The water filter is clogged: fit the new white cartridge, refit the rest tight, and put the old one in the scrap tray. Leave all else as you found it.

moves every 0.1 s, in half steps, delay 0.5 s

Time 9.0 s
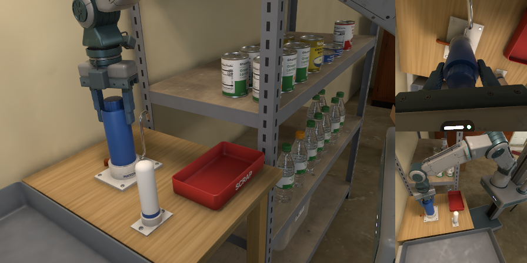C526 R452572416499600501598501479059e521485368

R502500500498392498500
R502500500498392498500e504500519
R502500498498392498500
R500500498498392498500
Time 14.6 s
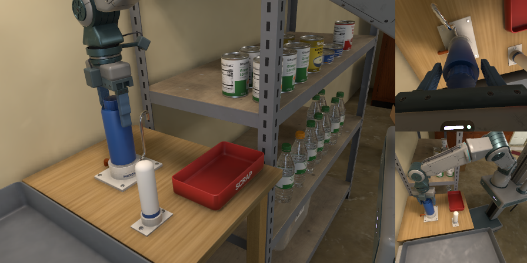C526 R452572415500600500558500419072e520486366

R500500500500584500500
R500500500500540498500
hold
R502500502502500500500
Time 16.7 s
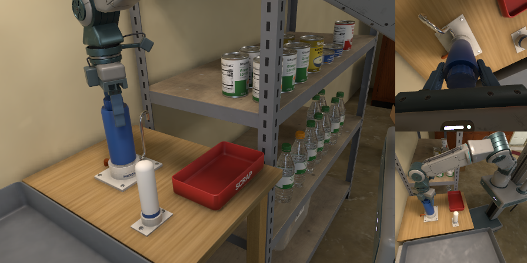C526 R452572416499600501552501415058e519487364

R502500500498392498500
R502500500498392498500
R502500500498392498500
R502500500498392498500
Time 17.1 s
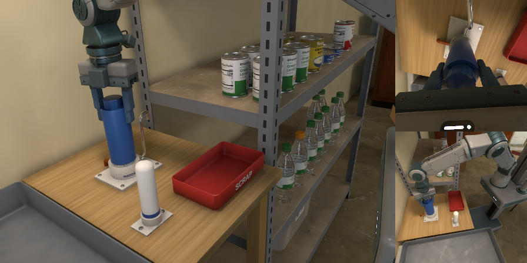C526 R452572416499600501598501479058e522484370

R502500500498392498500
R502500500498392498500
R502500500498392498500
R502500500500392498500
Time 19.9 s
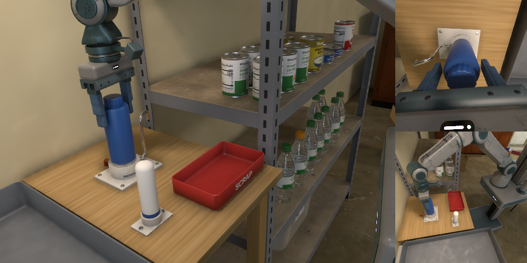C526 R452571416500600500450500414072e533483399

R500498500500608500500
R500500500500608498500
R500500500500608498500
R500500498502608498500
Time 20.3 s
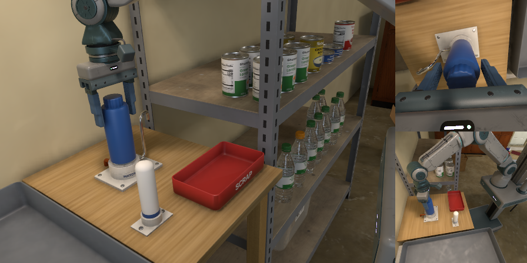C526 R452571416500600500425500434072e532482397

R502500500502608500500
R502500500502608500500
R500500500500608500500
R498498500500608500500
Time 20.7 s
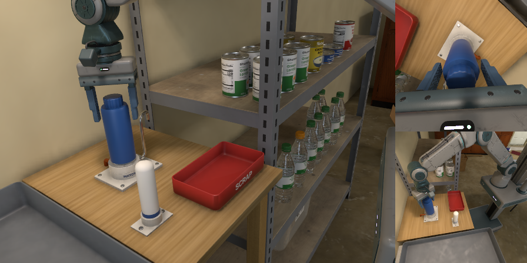C526 R452571416500600500400500508072e531481392

R500500500500608498500
R502500500500608498500
R500500500500608500500
R500500500502608500500e488504469
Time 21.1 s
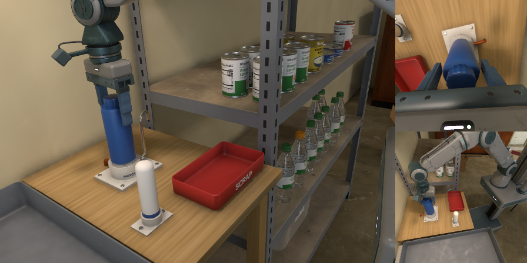C526 R452571416500600500437500577072e529481386

R502500500502608500500
R500500500500608500500
R500500502500608500500
R500500500500606498500
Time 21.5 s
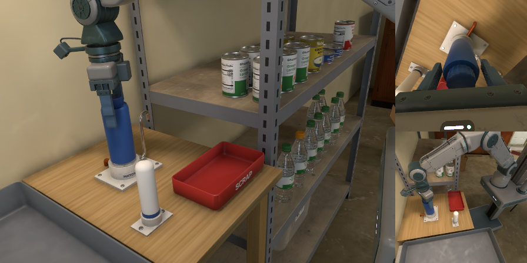C526 R452571416500600500512500599072e526481381

R500500498500606498500
R500500500502608500500
R500500502502608500500
R500500500502608500500
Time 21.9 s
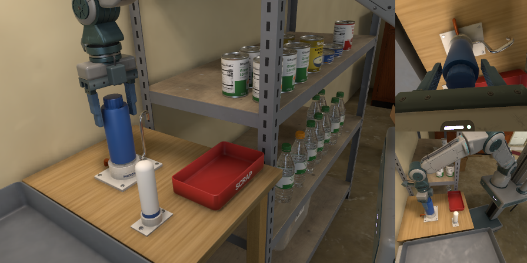C526 R452571416500600500573500568072e524482375

R500500500500608500500e487514473
R502500500500608500500
R500498500502608500500
R500500500500608500500
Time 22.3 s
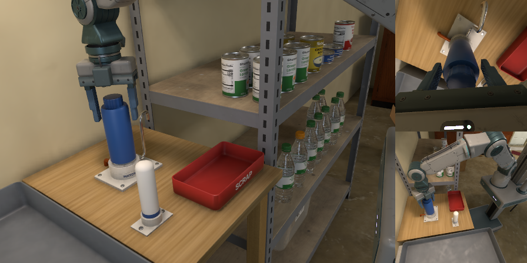C526 R452571416500600500599500485072e522484370

R500500500500608500500
R500500502502608500500
R500500498502608498500
R500500500500600500500
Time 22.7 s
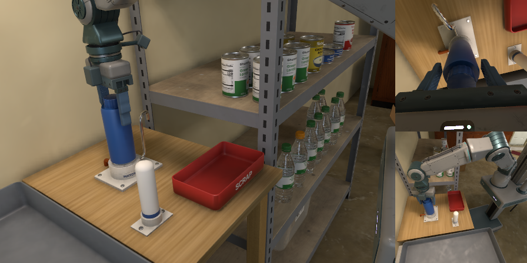C526 R452571416500600500558500419072e519487365

R500500502500562500500
R502500502500524500500
hold
R500498500500500500460
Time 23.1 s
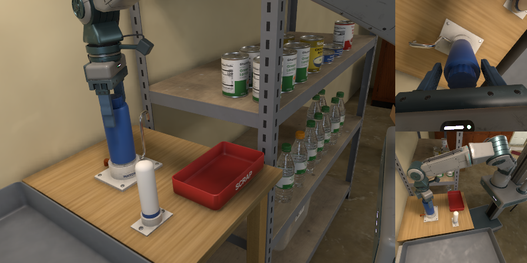C526 R452571416499600500482500402072e518490361

R500500500500498500460
R500500500500498500460
R502500500500500500490
R502500500500494500490
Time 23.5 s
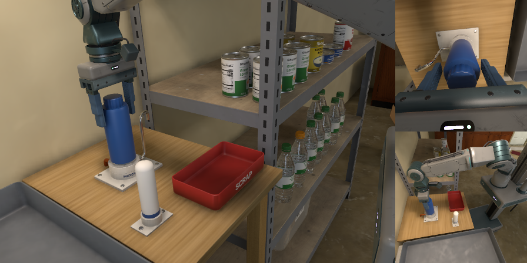C526 R452571416500600500438500421072e516492359

R502500500500456500490e502498502
R502500500500414500500
R502500500500394500500
R502500500500392500500
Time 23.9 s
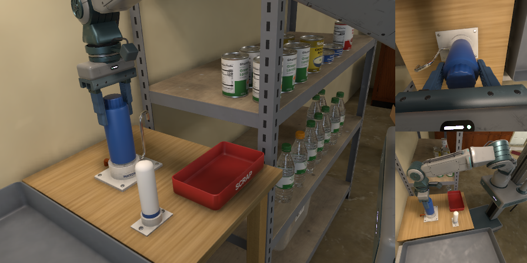C526 R452571415500600500438500421059e516492359

R502500500498392500500
R502500500498390500500
R502500500498390500500
R502500500498392500500
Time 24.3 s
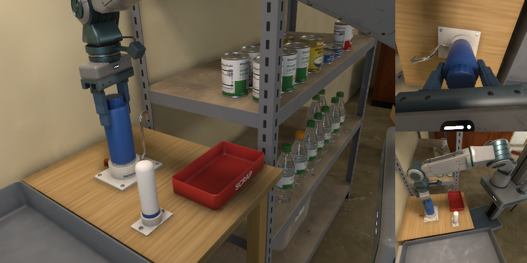C526 R452571415500600500466500406059e517491360

R502500500498392500500e508490520
R502500500498392500500
R502500500498392498500
R502502500498392498500
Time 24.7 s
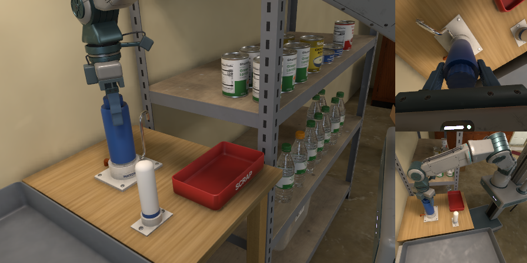C526 R452571415500600500544501410059e519487364

R502502500498392498500
R502502500498392498500
R502502500498392498500
R502502500498392498500
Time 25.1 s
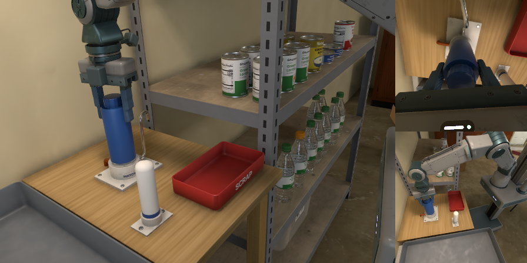C526 R452571415499600501595501469059e522484368

R502502500498392498500
R502502500498392498500
R502502500498392498500e504502521
R502502500498392498500
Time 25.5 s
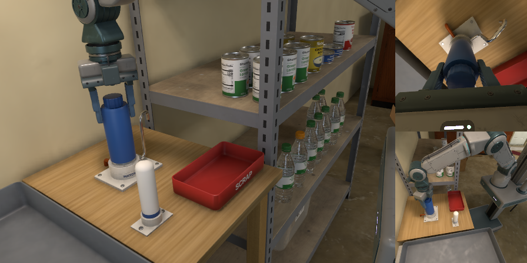C526 R452571416499600501588501547059e524482374

R502502500498392498500
R502502500498392498500
R502502500500392498500
R502502500500392498500
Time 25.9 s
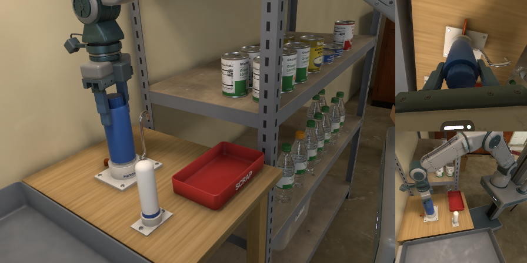C526 R452571416499600500528500596059e527480380

R502502500498392498500
R502502500498392498500
R502502500498392498500
R502502500498392498500
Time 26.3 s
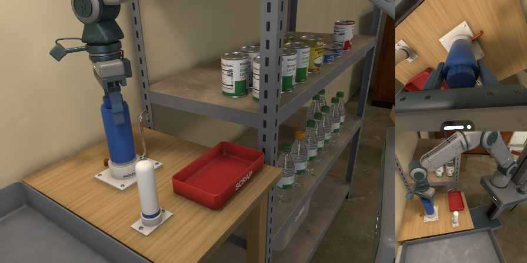C526 R452570416499600500450500587059e528480385

R502502500498392500500
R502502500498392500500
R502502500498392498500e506508520
R502500500498398498500
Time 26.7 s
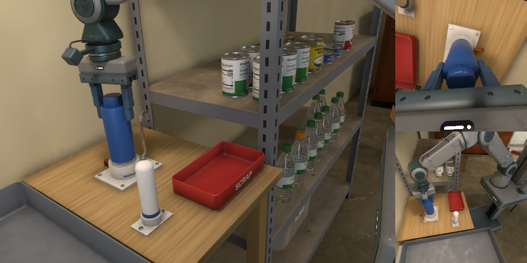C526 R452570416499600500403499525059e530480390

R502496500498436500500
R502492500
R502492498500498498500
hold
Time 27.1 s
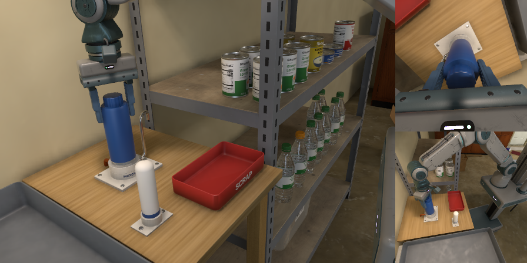C526 R452570416499600501410500456059e533481396

R498498500500500500500
hold
R500494500500504500500
R500476498500520500500
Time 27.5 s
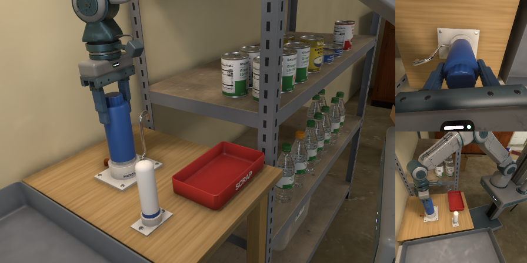C526 R452570416499600500449499414059e534482399

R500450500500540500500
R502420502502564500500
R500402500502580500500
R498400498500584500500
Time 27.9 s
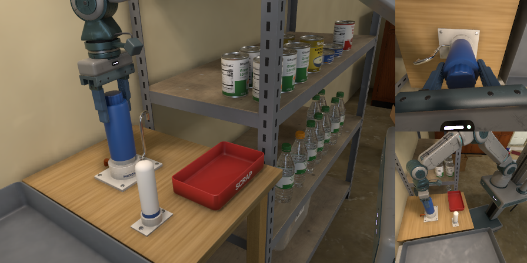C526 R452569416500600500449500414059e534482399

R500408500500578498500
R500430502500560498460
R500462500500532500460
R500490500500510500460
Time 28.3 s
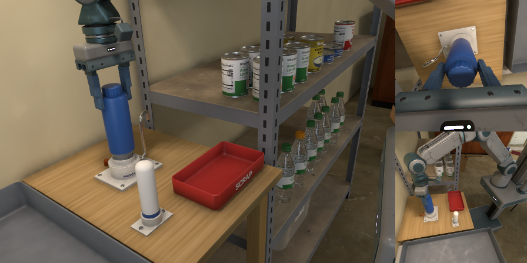C526 R452559416500600500427500432060e535478396

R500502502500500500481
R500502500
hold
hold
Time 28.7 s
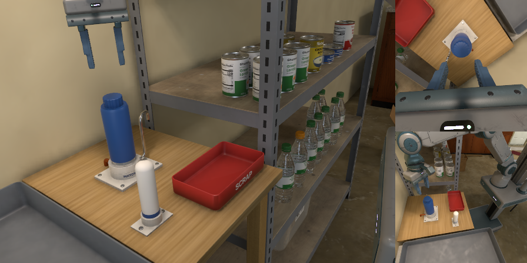C526 R452540416500600500402500480049e536474390

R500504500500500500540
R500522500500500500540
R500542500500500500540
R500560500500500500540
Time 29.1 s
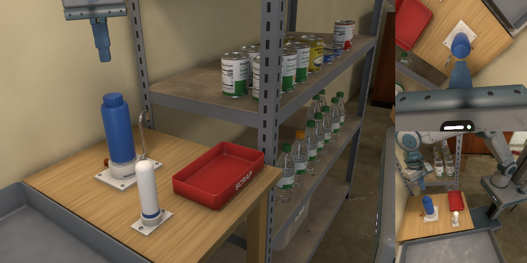C526 R452539416499600500401500484000e536474390

R502568500500500500536
R502572500
R502572500
R500570500
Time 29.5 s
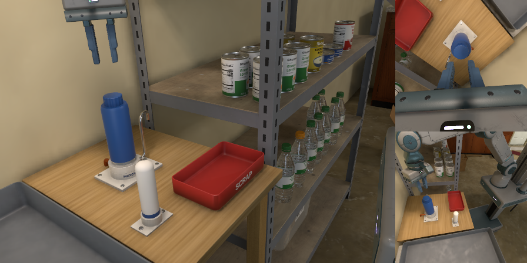C526 R452541416499600500401500484039e536474390

R500562500
R500548500500500500500
R500534500
R500518500
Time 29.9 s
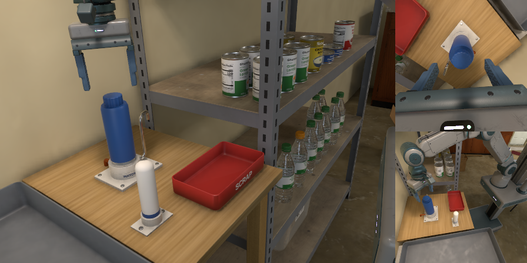C526 R452554416500600500401500484085e535476392

R500508498
hold
hold
R500500502500500500460
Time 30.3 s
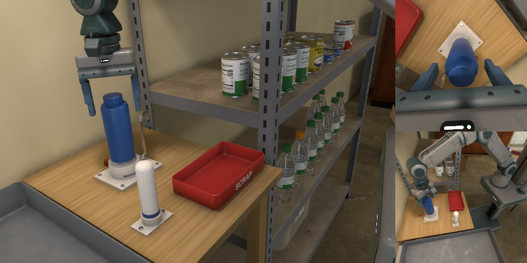C526 R452568416500600500401500484085e532480393

R500500502500500500460
R500500500500500500460
R502500500500500500490
R502500500500500500490
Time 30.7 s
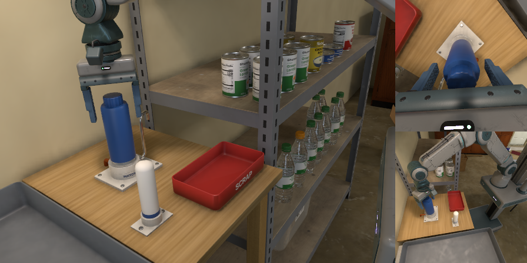C526 R452571416500600500401500484085e532481393

R502500500500500500490
hold
hold
hold
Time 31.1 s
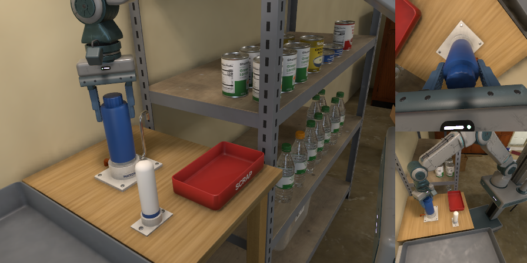C526 R452571416500600500401500484058e532481393

hold
R502494500
R502490500
hold
hold
R502494500
R500506500
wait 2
R500506500500500500514
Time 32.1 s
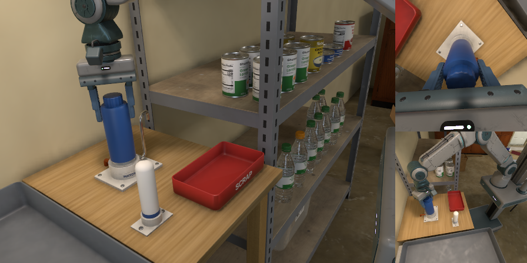C526 R452570416500600500401500484058e532481393

hold
hold
hold
R500498498500506500500
R500500500500536500500
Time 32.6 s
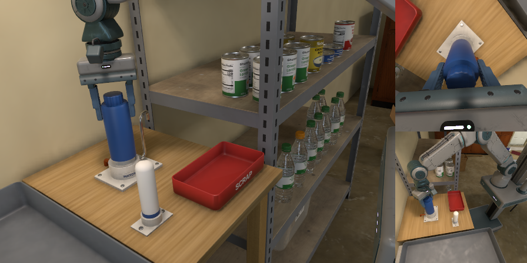C526 R452570416500600500401500484058e532481394

R500500500500570500500
R500500500500588500500
R500500500500590498500
R500500500500590498500
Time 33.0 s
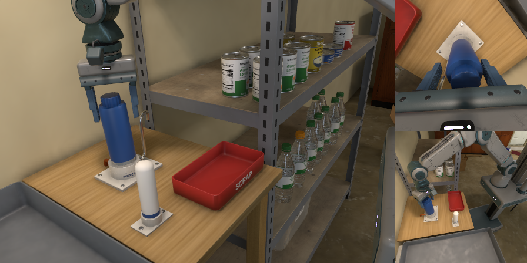C526 R452571416500600500401500484072e532481394

R500500500500584500500
R500498500500552500500
R502498500500518500500
hold
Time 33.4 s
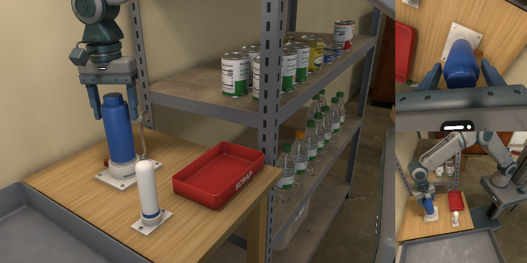C526 R452571416500600500404500527072e531480391

R500500500500500500460
R500500500500500500460
R500500500500500500460
R500500500500500500490
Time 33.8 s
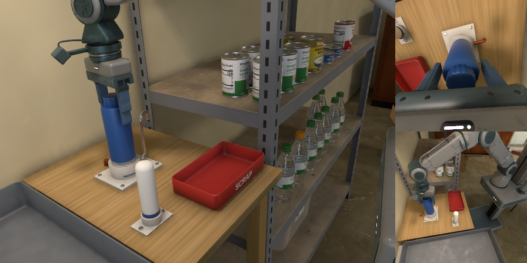C526 R452571416500600500431500573072e529480387

R500500500500492500490
R500500500500462500490
R500500500500430500500
R502500500500414500500
